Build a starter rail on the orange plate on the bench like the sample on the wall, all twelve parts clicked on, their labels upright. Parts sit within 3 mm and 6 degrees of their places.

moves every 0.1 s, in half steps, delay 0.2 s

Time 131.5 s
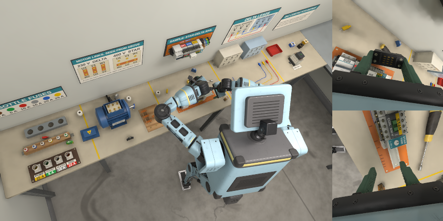C566 R636860445490597521462477590056e715798419 L592828456495574567569455556063e530795374

R570494460538510526500 L594516518505472449500e546538532
R571490458536508525500 L600520520507470440500e545554526
R568490459532506521500 L600530520504468441500e554564525
R552492467522504517500 L589550514485460454500e576554532
R535494476513502510500 L576568509464456468500e594536538
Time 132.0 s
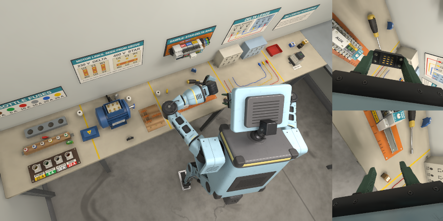C566 R655857435472580553479441578056e745800414 L617833461511571569525431567063e543804384

R517498490505502504500 L550582503450454487500e600520537
L526588495443456503500e599510534
L506580489444462511500
R498500499 L495572486445466517500
L494560488454472518500
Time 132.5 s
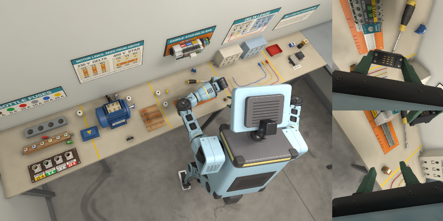C566 R662856431468573560486433573056e756803408 L632853462500592539481461590063e568813394

L494552491462478517500
L493548492468480516500
L493546492473482512500
L492546494479486512500
L492544494486490509500
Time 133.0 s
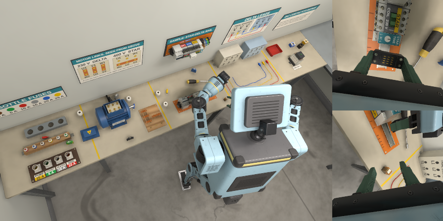C566 R662856431468573560485434573056e756803408 L631869458481598498462494592063e592812398

L494540495
L494532498
L494516501
hold
hold
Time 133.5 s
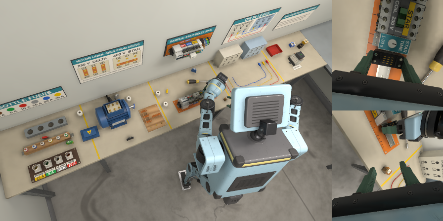C566 R662856431468573560485434573056e756803408 L629879457476596489457500590063e606813396

hold
L494504495
L489506492500498497500
L490508493
L498508496
L501508498
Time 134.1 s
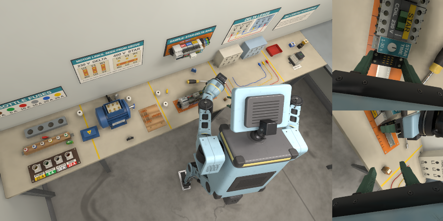C566 R662856431468573560485434573056e756803408 L628880456477597489456500590063e602815396

L500506500
L498504503
hold
L501500498
L504500495
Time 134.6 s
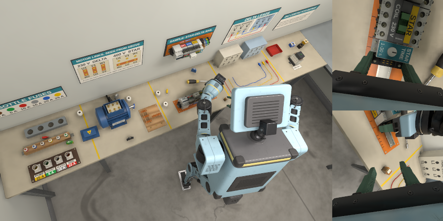C566 R662856431468573560485434573056e756803408 L627882456478597488456501590063e602815396

L501502496
L500506500
L500514500
L498524499
L498532499
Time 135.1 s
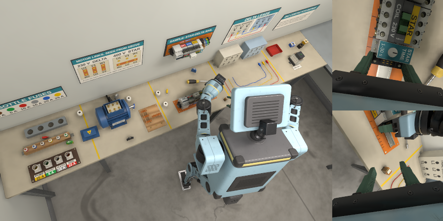C566 R662856431468573560485434573056e756803408 L627882456478597488456501590063e602816396

L498538499
L497538498
L497534498
L498518499500500500500
L500500500
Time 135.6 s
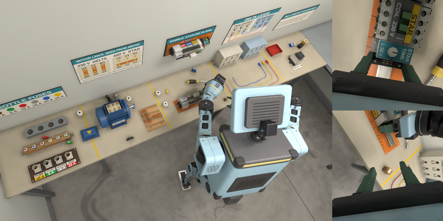C566 R662856430468573560485433573056e756803408 L627882456477597489456500590063e605815396

L501496498
hold
hold
hold
L500500500
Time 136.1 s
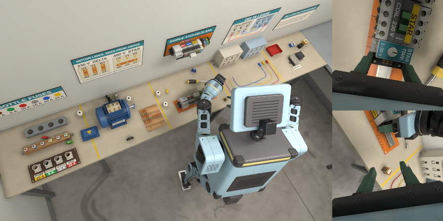C566 R662856431468573560485434573056e756803408 L627882456477597488456501590063e602816396

hold
hold
hold
L500500500500500500512
hold
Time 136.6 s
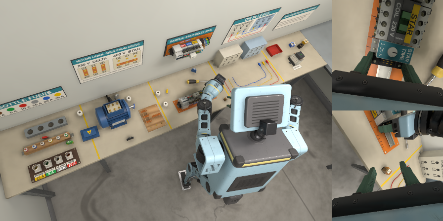C566 R662856431468573560485433573056e756803408 L627882456477597488456501590063e603816396

hold
hold
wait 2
R510512510493512510500 L508478503
R518524519482526521496 L515456506
R523530522473538530500 L517446508
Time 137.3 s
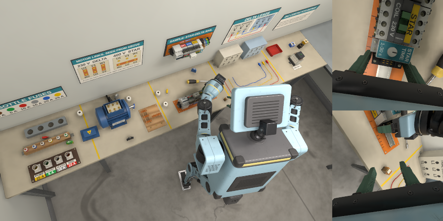C566 R662856431468573560487434574056e756803408 L627882456477597488456501590075e603815396

R525532524469548534494 L514446505502502501500
R522530524468552536500 L506436505507504500500
R520528523468552533500 L496424505510504500500
R518526519470550530500e510514490 L468428503513506500500
R520524517472546527500 L444438501514508501500
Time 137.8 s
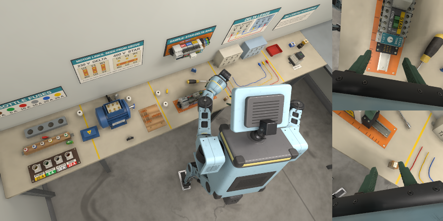C566 R668864438469580551537461584050e762810403 L630865458477597493458497591075e601809398

R517526520474544525500 L423444500516510502500
R518530523473546522500 L408444499520512503500
R515534524480538517500 L400452498523514502500
R507534520488520509500 L396454500525514504500
R502524514495508504500 L396454500526514505500
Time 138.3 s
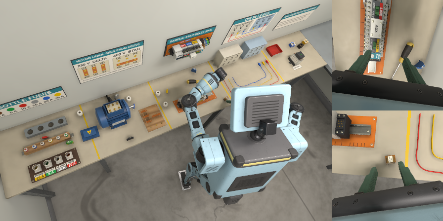C566 R673872444470586542576495564050e764815400 L611848458475596512467480592075e574805398

R501510508 L396454500526516505500
L396454500525516506500
L396454500527514508500
L396454500527514508500
L396454500526514509500
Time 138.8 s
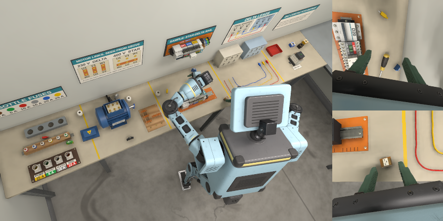C566 R673876446470587540580500559050e763817400 L582835457474588539482456588075e544802385

L397454498523512510500
L397454498521510508500
L400454498520508507500e445484427
L405458497518508506500e454482431
L421464496514506505500
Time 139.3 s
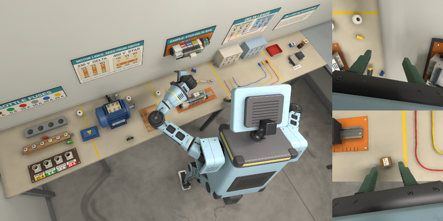C566 R673876446470587540580500560050e763817400 L553822456473574561496436577075e523799366

L442476497508504503500
L466486499503502502500
L484494501502500501500
L497498500
hold
